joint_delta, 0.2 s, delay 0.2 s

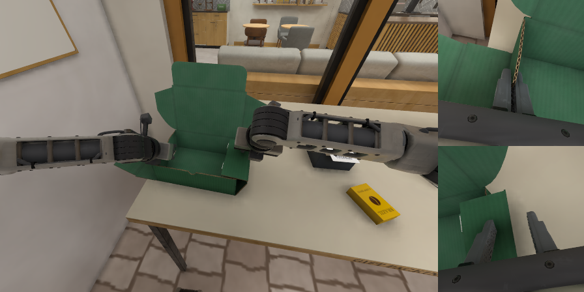R joints 78 28 -87 111 46 -88 90, 487 -63 94, 55 0 -83, -11 -99 -7, 45. L joints 76 58 -101 114 28 -53 76, 521 218 41, 71 -8 -70, -11 -99 0, 3. Torso joints 346. Base. Head 5 43. Camera 121 7 444, 73 6 -68, 9 -100 0

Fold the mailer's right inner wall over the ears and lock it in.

R499498498495505500494501 L497493491486525505487497 T499 E500500
